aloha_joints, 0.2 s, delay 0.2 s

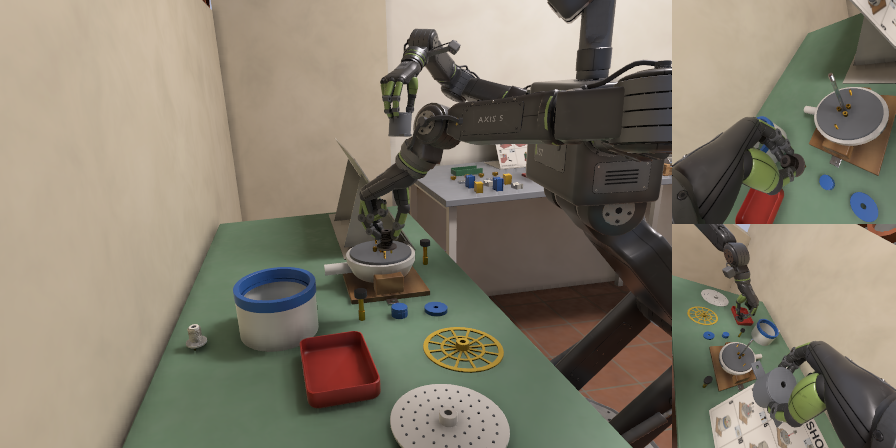R joints 113 62 -78 117 108 -66 11, 413 -150 356, 11 15 -98, 63 76 19, 49, tips 15 15 124, 23 78 126, 6 79 126, -10 42 56, -22 42 51. L joints 114 63 -113 115 82 -51 30, 485 226 176, 1 -1 -100, -90 44 -1, 14, tips 15 -31 124, 25 -59 125, 5 -60 125, -10 -42 56, -22 -41 51. Torso joints 398. Base. Camera 535 1030 457, 5 -95 -31, -100 -3 -7
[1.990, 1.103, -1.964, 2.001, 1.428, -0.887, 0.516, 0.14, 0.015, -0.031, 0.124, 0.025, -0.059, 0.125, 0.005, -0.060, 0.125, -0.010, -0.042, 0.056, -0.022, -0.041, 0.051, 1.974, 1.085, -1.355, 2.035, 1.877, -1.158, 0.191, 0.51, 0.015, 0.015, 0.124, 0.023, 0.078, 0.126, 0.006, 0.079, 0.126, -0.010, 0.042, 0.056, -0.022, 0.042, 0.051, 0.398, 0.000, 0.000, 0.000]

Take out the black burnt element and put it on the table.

[1.889, 1.241, -2.057, 1.930, 1.417, -0.728, 0.302, 0.01, 0.018, -0.058, 0.114, 0.022, -0.046, 0.120, 0.005, -0.046, 0.119, -0.011, -0.042, 0.056, -0.021, -0.041, 0.052, 1.974, 1.085, -1.356, 2.035, 1.876, -1.158, 0.192, 0.35, 0.017, 0.038, 0.120, 0.022, 0.068, 0.124, 0.006, 0.067, 0.123, -0.010, 0.042, 0.056, -0.022, 0.042, 0.051, 0.398, 0.000, 0.000, 0.000]
